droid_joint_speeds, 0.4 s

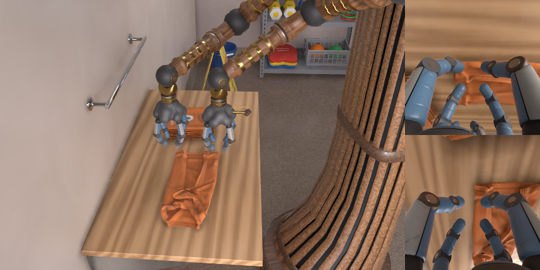R joints 45 45 -92 80 45 -82 -79, 666 -204 104, 0 0 -100, -47 88 0, 50, tips 0 -34 179, 34 0 179, 0 35 179, -35 0 179. L joints -89 66 118 88 -64 -63 -74, 488 -124 109, 0 1 -100, -46 89 1, 50, tips 0 35 179, 35 0 179, 0 -34 179, -34 0 178. Torso joints 619. Base. Camera 788 1174 1080, -14 -81 -57, -98 20 -3

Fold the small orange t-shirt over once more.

[0.00, 0.00, 0.00, 0.00, 0.00, 0.00, 0.00, 0.74, 0.000, 0.000, 0.000, 0.000, 0.000, 0.000, 0.000, 0.000, 0.000, 0.000, 0.000, 0.000, -0.03, 0.03, 0.04, -0.06, -0.04, 0.06, 0.12, 0.74, 0.000, 0.000, 0.000, 0.000, 0.000, 0.000, 0.000, 0.000, 0.000, 0.000, 0.000, 0.000, -0.001, 0.000, 0.000, 0.000]
